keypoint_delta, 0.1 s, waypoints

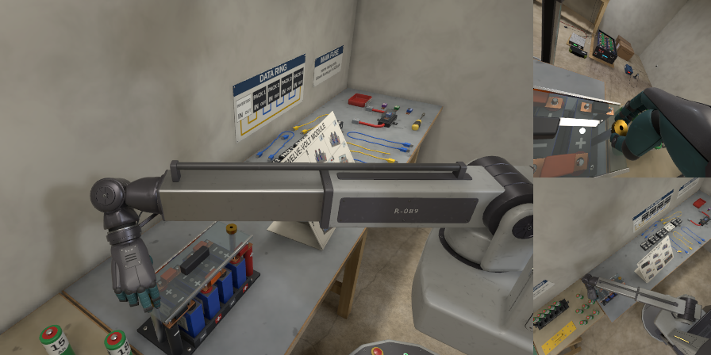R -242 609 465, 1 100 1, 42 0 -91, 20, tips 16 29 121, 24 63 122, 7 65 123, -8 30 73, -16 31 64. Base. Camera 762, 0 55 83, 100 0 0

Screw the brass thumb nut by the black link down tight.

R500500500512499488489499512t501519493i499494499m499488496r500500498l501499497 B500499500
